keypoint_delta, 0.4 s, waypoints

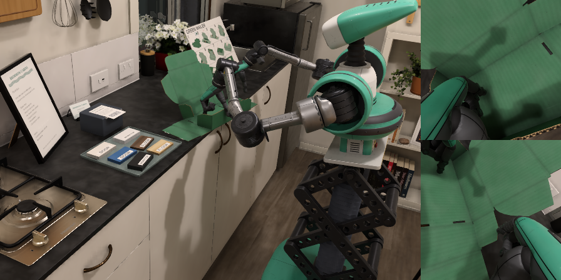R 140 674 1809, -4 100 1, -99 -4 -12, 74, tips 15 -12 123, 10 110 121, 6 44 74, -10 41 66, -21 39 60. L 63 700 1579, 28 95 -16, 83 -32 -46, 69, tips 14 9 123, 10 -105 123, 6 -44 74, -10 -40 66, -21 -39 60. Base. Camera 1631, 3 46 89, 100 -6 0

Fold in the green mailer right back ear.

R475514441508496501518505494t500500500i509493504m500500500r500500500l500500500 L497513504501495497511498494t502498501i510497500m501500500r500501500l500500500 B500500501
